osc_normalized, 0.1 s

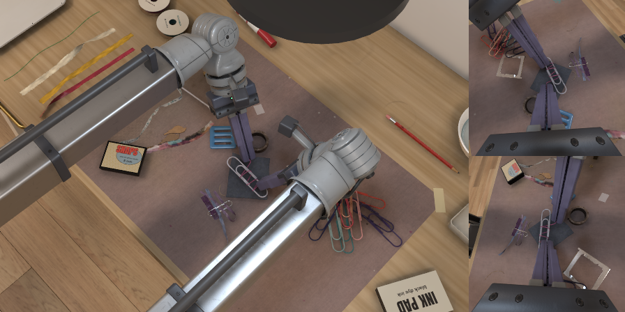R 778 -54 32, -22 49 -84, 97 2 -24, 1. L 796 10 35, -19 -52 -83, -94 35 0, 1. Camera 405 -339 1046, 33 32 -89, 71 -71 1

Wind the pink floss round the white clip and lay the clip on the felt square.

[0.001, -0.001, -0.012, -0.028, 0.001, 0.001, 1.00, 0.000, 0.001, -0.016, 0.028, -0.006, 0.006, 0.88]
